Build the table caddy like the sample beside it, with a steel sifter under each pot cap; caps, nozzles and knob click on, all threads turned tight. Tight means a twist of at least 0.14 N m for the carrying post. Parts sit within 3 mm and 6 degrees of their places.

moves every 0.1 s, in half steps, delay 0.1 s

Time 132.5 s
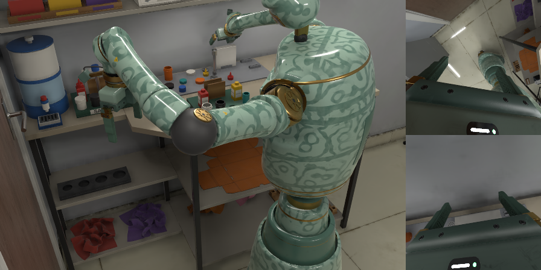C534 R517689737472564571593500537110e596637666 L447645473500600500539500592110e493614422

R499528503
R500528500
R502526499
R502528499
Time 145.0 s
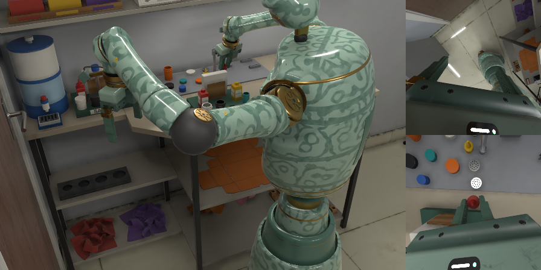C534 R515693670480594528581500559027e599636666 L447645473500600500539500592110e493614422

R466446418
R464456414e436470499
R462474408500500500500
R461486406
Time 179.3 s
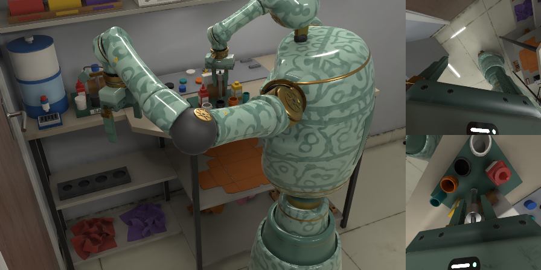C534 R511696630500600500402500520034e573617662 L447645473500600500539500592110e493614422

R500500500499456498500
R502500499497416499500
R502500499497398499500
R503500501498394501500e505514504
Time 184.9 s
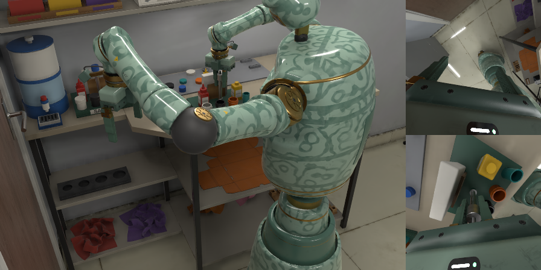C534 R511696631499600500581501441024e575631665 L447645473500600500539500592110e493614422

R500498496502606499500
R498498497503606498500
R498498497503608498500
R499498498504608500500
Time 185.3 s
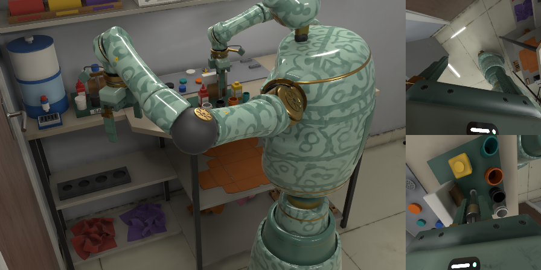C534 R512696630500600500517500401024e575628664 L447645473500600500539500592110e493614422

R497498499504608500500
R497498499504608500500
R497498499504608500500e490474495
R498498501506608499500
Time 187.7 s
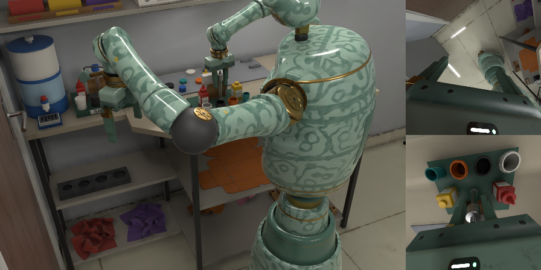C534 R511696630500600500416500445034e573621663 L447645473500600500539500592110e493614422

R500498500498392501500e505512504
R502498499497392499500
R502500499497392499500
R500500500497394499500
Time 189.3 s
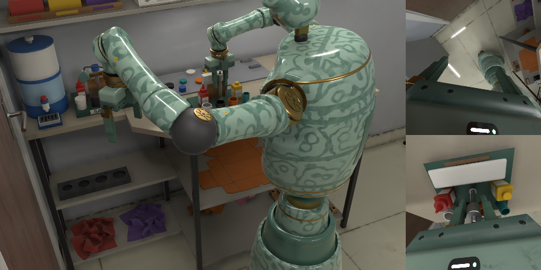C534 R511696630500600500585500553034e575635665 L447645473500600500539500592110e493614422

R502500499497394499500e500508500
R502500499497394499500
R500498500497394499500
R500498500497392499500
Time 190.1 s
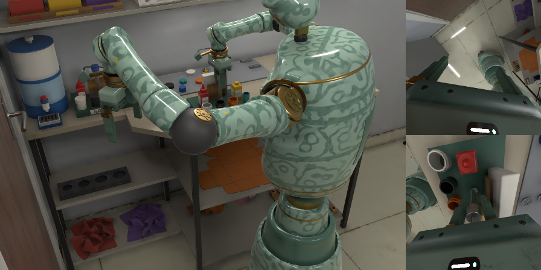C534 R511696630500600500448500586034e575641665 L447645473500600500539500592110e493614422

R500500500497436499500
R500500500500476500500
hold
R502498499500500500466
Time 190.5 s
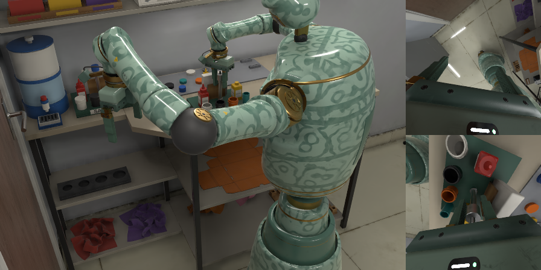C534 R511696630500600500420500560034e575644665 L447645473500600500539500592110e493614422

hold
hold
hold
R501500502500508500500
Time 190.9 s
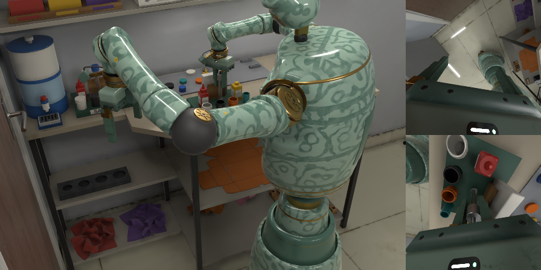C534 R511696630500600500420500560024e575643665 L447645473500600500539500592110e493614422

R501500502500544500500
R501500502503582501500
R503500501503602501500e498478501
R503500501503606501500
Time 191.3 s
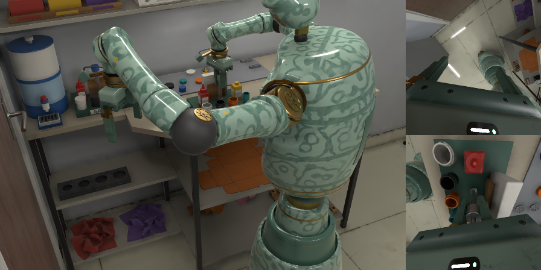C534 R511696630500600500449500586024e575642665 L447645473500600500539500592110e493614422

R502500499503608501500
R502500499503608501500
R502498499504608500500
R503498498504608500500
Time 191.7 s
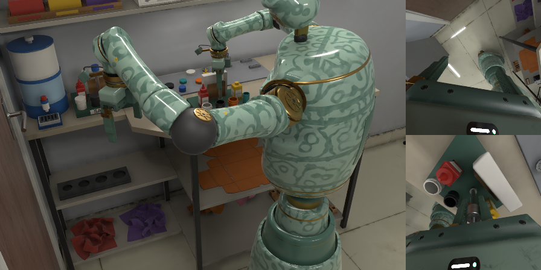C534 R511696630500600499525501597024e575639665 L447645473500600500539500592110e493614422

R503498498504608500500
R503498498506608499500
R503498498506606499500
R503498498506606499500
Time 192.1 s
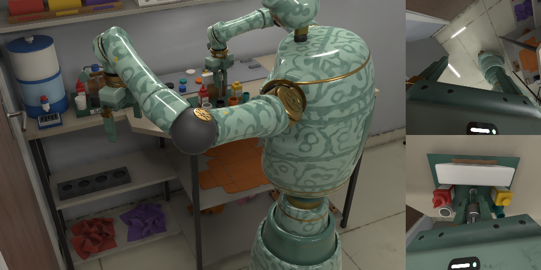C534 R511696630499600498586502552024e576636665 L447645473500600500539500592110e493614422

R502498496505608497500e492476498
R502498496505608497500
R502498496505608497500
R502498496504606495500
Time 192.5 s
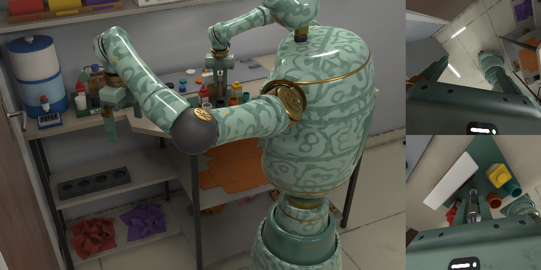C534 R511696631498600499597501476024e576633665 L447645473500600500539500592110e493614422

R500498496502606496500
R500498496503606498500
R500498496503608498500
R498498497502608499500
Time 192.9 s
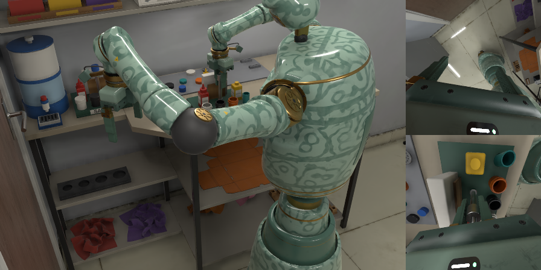C534 R511696631499600500553500415024e575630665 L447645473500600500539500592110e493614422

R498498497502606499500
R498498497504606500500e490476495
R497498499504608500500
R497498499504608500500
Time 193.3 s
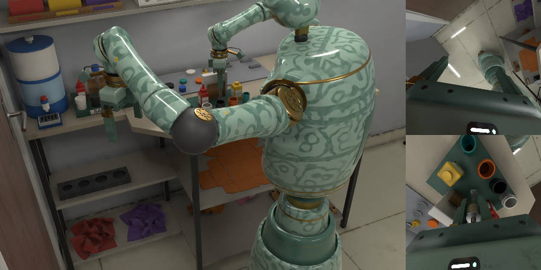C534 R512696630500600499478499402024e574626664 L447645473500600500539500592110e493614422

R497498499504608500500
R498498501506608499500
R498498501506608499500
R499498503505608497500
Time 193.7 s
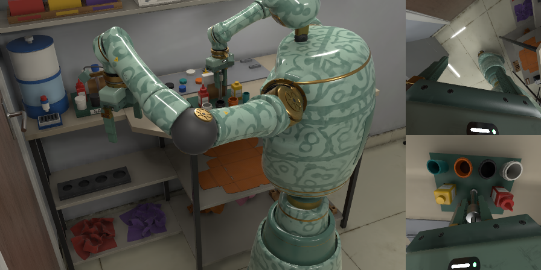C534 R511696630499600499416499446024e574623663 L447645473500600500539500592110e493614422

R501498502505606497500e487468489
R501498502505600497500
R501498502502564496500
R501496502501526497500
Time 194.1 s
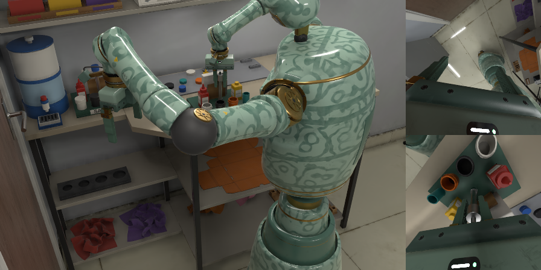C534 R511696630499600500401499516024e573618662 L447645473500600500539500592110e493614422

hold
hold
R503496501501498497510
hold
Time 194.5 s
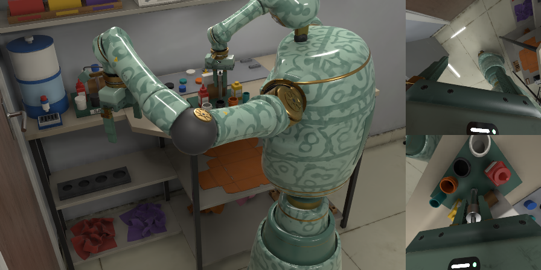C534 R511696630499600500402499521024e573617662 L447645473500600500539500592110e493614422

hold
R500500500
R500500500499492498500
R502500499499456498500
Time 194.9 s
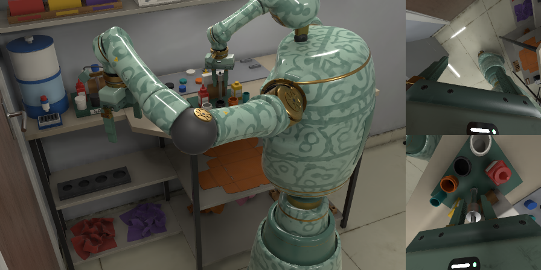C534 R511696630500600500402500520034e572617662 L447645473500600500539500592110e493614422

R502500499497418499500
R502500499497398499500
R500498500498394501500
R500500500498392501500
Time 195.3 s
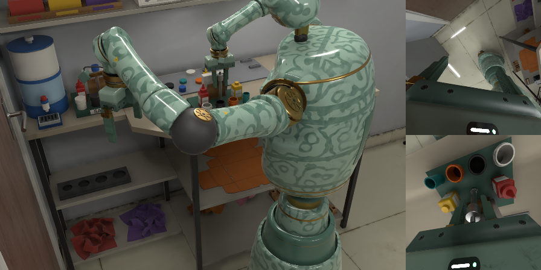C534 R511696630500600500407500462034e573620662 L447645473500600500539500592110e493614422

R500500500497392499500
R500500500497392499500
R500500500497394499500
R503500501497394499500
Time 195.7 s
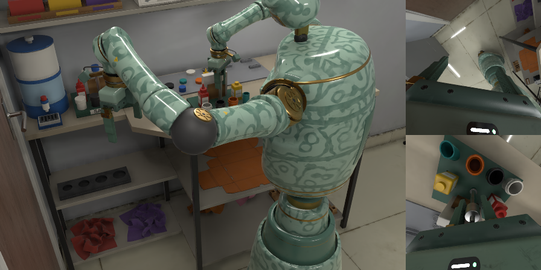C534 R511696630500600500460500408034e574624664 L447645473500600500539500592110e493614422

R502498499497392499500
R502498499497392499500
R500500500497394499500
R500500500498392501500e504510502
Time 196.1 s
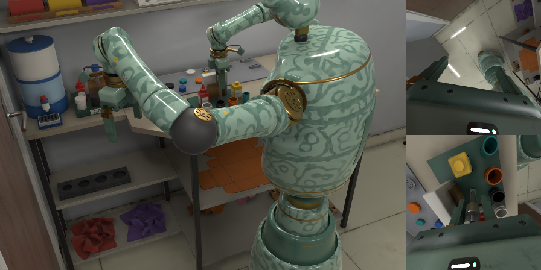C534 R511696630500600500536500407034e574628664 L447645473500600500539500592110e493614422

R500500500498392501500
R500498500497394499500
R500498500497394499500
R502500499497392499500
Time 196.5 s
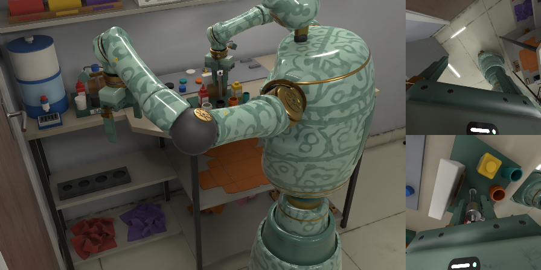C534 R511696630500600500591500459034e575631665 L447645473500600500539500592110e493614422

R502500499497392499500
R502500499497392499500
R500500500497392499500
R500500500498394501500
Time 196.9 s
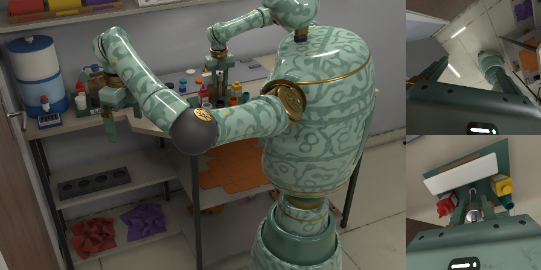C534 R511696630500600500593500536034e575634665 L447645473500600500539500592110e493614422

R500498500498394501500e503508501
R503498501497392499500
R500498500497392499500
R500500500497392499500
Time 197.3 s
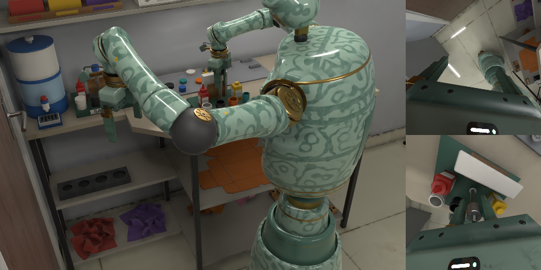C534 R511696630500600500542500591034e575637665 L447645473500600500539500592110e493614422

R500500500497392499500
R502500499497392499500
R502500499497394499500
R500498500497394499500
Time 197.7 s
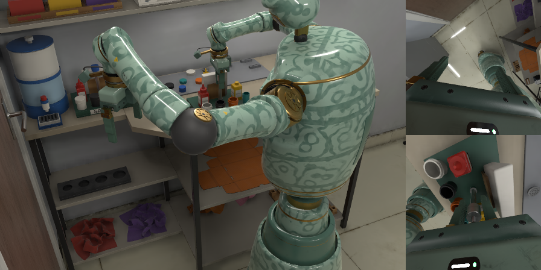C534 R511696630500600500465500594034e575641665 L447645473500600500539500592110e493614422

R500498500497400499500
R500500500498436501500e503502501
R502500499500476500500
hold
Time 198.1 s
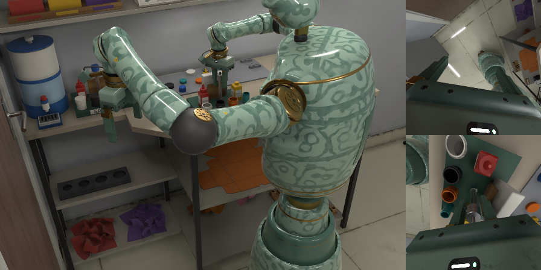C534 R511696630500600500420500560034e575643665 L447645473500600500539500592110e493614422

R502500499500500500466
R500500500
hold
hold
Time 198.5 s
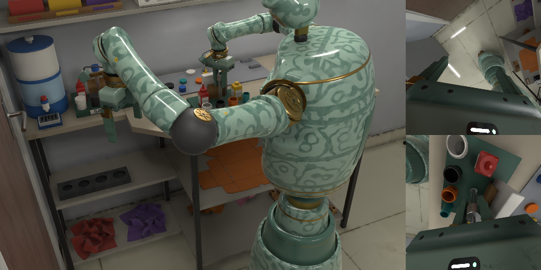C534 R511696630500600500420500560024e575643665 L447645473500600500539500592110e493614422

R500500500500508500500
R500500500500544500500
R502500499502582499500
R502500499503602501500
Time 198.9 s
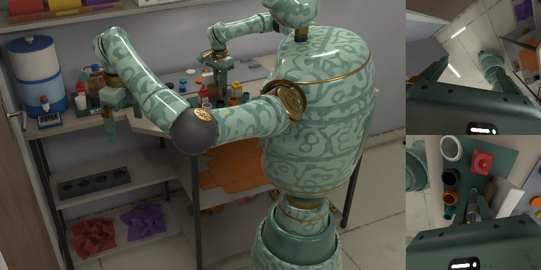C534 R511696630500600500434500575024e575642665 L447645473500600500539500592110e493614422

R503500501503608501500
R502498499503608501500
R502498499503608501500
R502498499504608500500
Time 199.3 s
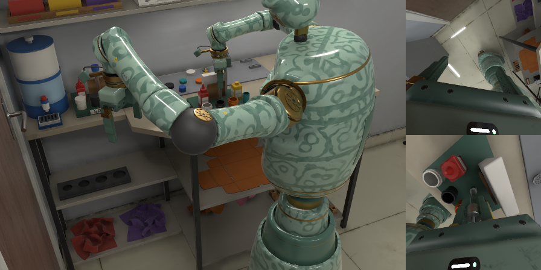C534 R511696630500600499505501600024e575640665 L447645473500600500539500592110e493614422

R502498499504608500500
R503498498504608500500
R503498498506608499500
R503498498506608499500
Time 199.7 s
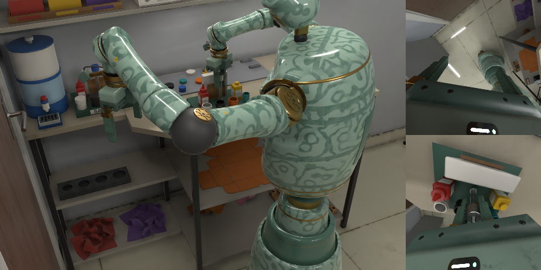C534 R511696630499600498574502567024e576637665 L447645473500600500539500592110e493614422

R503498498506608499500e494476499
R502498496507606496500
R502498496507606496500
R502498496505608497500
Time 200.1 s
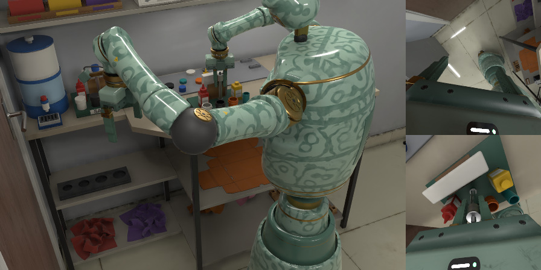C534 R511696631499600499600501496024e576633665 L447645473500600500539500592110e493614422

R502498496505608497500
R501498497502606496500
R500498496503608498500
R500498496503608498500
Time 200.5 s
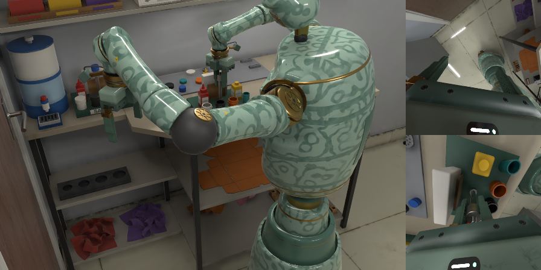C534 R511696631499600500568501427024e575630665 L447645473500600500539500592110e493614422

R498498497502608499500
R498498497502608499500e490476495
R499498498503608498500
R499498498503608498500
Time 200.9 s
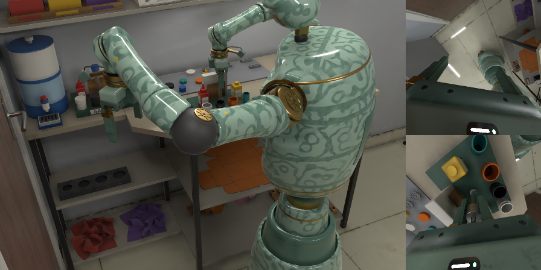C534 R511696630499600499497499400024e575627664 L447645473500600500539500592110e493614422

R497498499504606500500
R497498499504606500500
R498498501506606499500
R498498501506608499500
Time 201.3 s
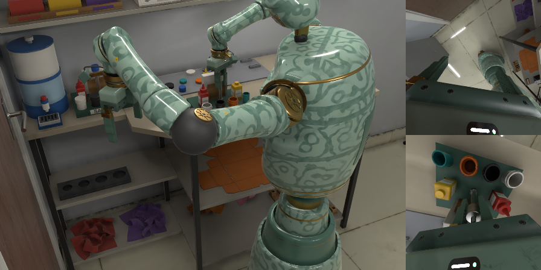C534 R511696630499600498428498431024e574623664 L447645473500600500539500592110e493614422

R499498503505608497500
R501498502505606497500
R501496502505600497500
R501496502504564495500
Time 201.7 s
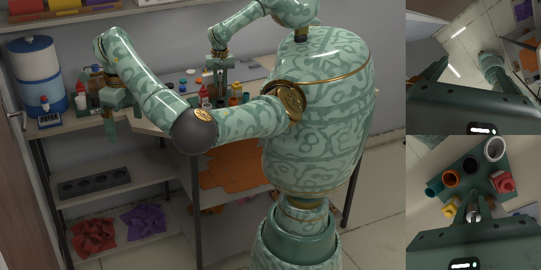C534 R511696630499600499400499501024e574620663 L447645473500600500539500592110e493614422

R501496502502524496500
hold
hold
R503496501501500497510
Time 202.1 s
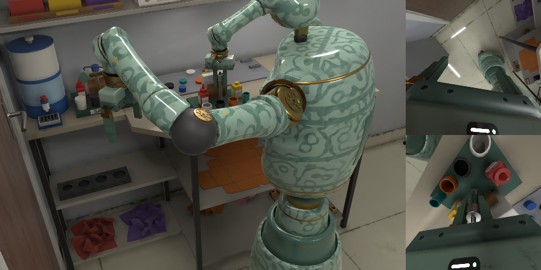C534 R511696630499600500402499520024e573618662 L447645473500600500539500592110e493614422

hold
hold
hold
R500500500501492497500
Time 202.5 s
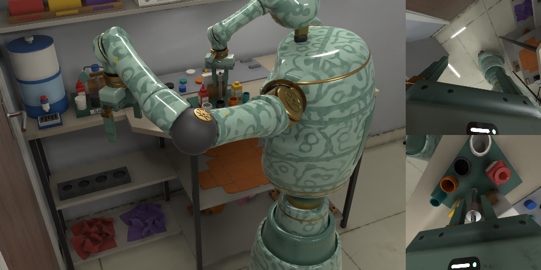C534 R511696630499600500402499521034e573618662 L447645473500600500539500592110e493614422

R500500500499456498500
R502500499497418499500
R502500499497398499500e506514506
R502500499497394499500
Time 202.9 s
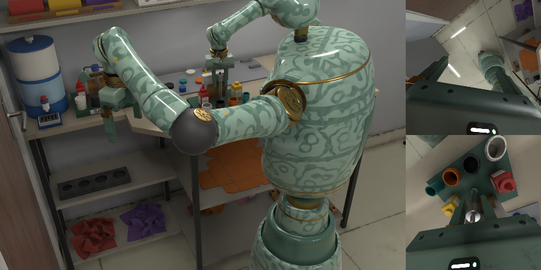C534 R511696630500600500402500481034e573619662 L447645473500600500539500592110e493614422

R500500500497392499500
R500500500497392499500
R500498500498392501500
R502498499497392499500
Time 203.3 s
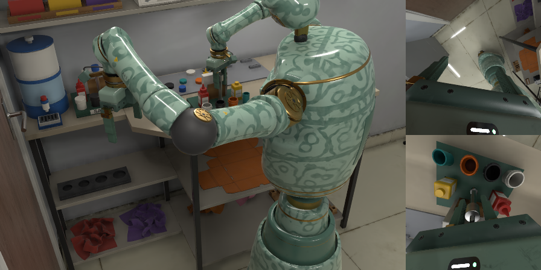C534 R511696630500600500443500418034e573623663 L447645473500600500539500592110e493614422

R503500501497392499500
R500500500497394499500
R500500500497394499500e501510502
R500500500497392499500
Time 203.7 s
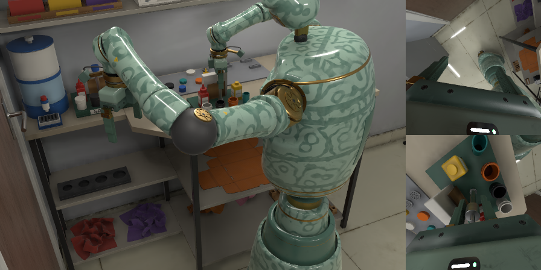C534 R511696630500600500517500402034e574627664 L447645473500600500539500592110e493614422

R500498500497392499500
R502498499497392499500
R502500499497394499500
R500500500497394499500
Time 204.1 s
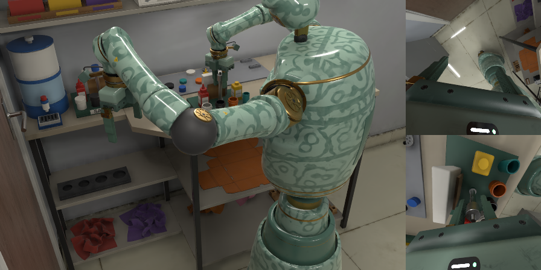C534 R511696630500600500582500442034e574630664 L447645473500600500539500592110e493614422

R500498500497392499500
R500498500497392499500
R502500499497392499500
R502500499497394499500e500510500
